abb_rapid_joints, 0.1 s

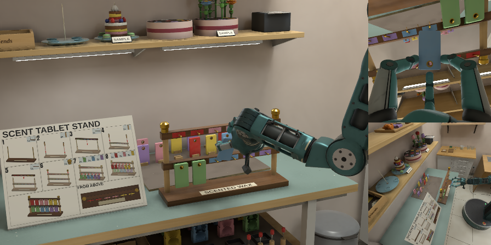R joints -44 7 99 -48 -87 -1, 536 219 209, 94 17 -29, 6 77 64, 44, tips 0 -33 152, 29 17 153, -21 12 149. Torso joints 764. Base. Camera -785 635 667, 94 -19 -28, -21 -98 -3
MoveAbsJ [-44.0,6.8,98.9,-47.7,-86.5,-0.7], vmax, fine, tool0;
g_MoveTo 44.5;
Set_thumb [0.0,-33.2,152.5];
Set_index [29.2,16.9,152.8];
Set_middle [-21.4,12.3,149.4];
Set_torso [763.6];
Set_base [0.0,0.0,0.0];

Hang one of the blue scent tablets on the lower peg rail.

MoveAbsJ [-44.1,13.4,82.1,-48.4,-85.5,-0.4], vmax, fine, tool0;
g_MoveTo 29.9;
Set_thumb [0.0,-25.9,150.6];
Set_index [20.8,10.6,150.4];
Set_middle [-21.1,12.6,149.4];
Set_base [0.1,0.0,0.0];
